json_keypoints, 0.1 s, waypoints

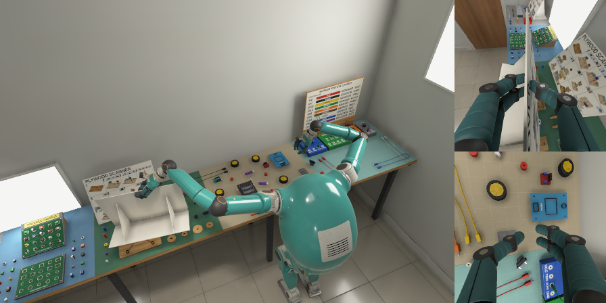R 456 -165 996, 25 29 -92, 97 -3 25, 18, tips 0 -18 145, 12 17 147, -12 17 147. L 288 850 1216, 15 77 -62, 98 -18 2, 0, tips 0 5 145, 12 -11 146, -12 -6 145. Base. Camera -805 662 2305, 73 -20 -66, -33 -94 -8
{"right": {"points": [426.3, -200.6, 1107.0, 437.3, -164.6, 991.5, 474.2, -165.8, 1000.9], "thumb": [0.0, -18.3, 145.1], "index": [11.5, 16.6, 146.6], "middle": [-11.5, 17.2, 146.6]}, "left": {"points": [269.0, 757.0, 1290.2, 297.4, 847.9, 1216.5, 277.7, 851.6, 1216.1], "thumb": [0.0, 5.2, 144.5], "index": [11.5, -10.6, 145.5], "middle": [-11.5, -6.5, 145.2]}, "base": [0.0, 0.0, 0.000]}

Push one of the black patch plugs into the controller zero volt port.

{"right": {"points": [426.3, -201.1, 1107.5, 437.9, -164.6, 992.2, 473.9, -165.6, 1001.5], "thumb": [0.0, -18.4, 145.1], "index": [11.5, 15.9, 146.4], "middle": [-11.5, 17.1, 147.1]}, "left": {"points": [268.1, 756.3, 1290.7, 296.4, 847.3, 1217.0, 276.7, 850.9, 1216.6], "thumb": [0.0, -20.7, 127.6], "index": [11.5, 10.7, 134.5], "middle": [-11.5, 20.6, 128.1]}, "base": [2.6, 13.6, 0.000]}
